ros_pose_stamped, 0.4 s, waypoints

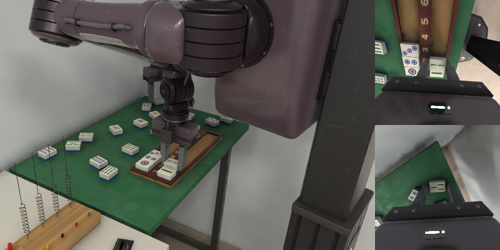R 636 -295 30, -1 0 -100, -25 -97 0, 52. L 293 24 38, 0 0 -100, -99 -17 0, 39. Base. Camera -237 686 568, 53 -72 -44, -78 -62 6
right_pose: {position: {x: 0.6362, y: -0.2949, z: 0.0302}, orientation: {x: -0.992, y: 0.124, z: 0.003, w: 0.001}}
right_gripper: {position: 0.0518}
left_pose: {position: {x: 0.2926, y: 0.0243, z: 0.0377}, orientation: {x: 0.764, y: -0.645, z: -0.003, w: 0.000}}
left_gripper: {position: 0.0388}
base: {forward: 0.0000, left: 0.0000, turn_left: 0.000}

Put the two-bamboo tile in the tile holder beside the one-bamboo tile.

right_pose: {position: {x: 0.6369, y: -0.2950, z: 0.0215}, orientation: {x: -0.992, y: 0.124, z: 0.003, w: 0.002}}
left_pose: {position: {x: 0.2913, y: 0.0280, z: 0.0270}, orientation: {x: 0.767, y: -0.642, z: 0.000, w: -0.002}}
left_gripper: {position: 0.0298}
base: {forward: -0.0002, left: 0.0000, turn_left: 0.000}
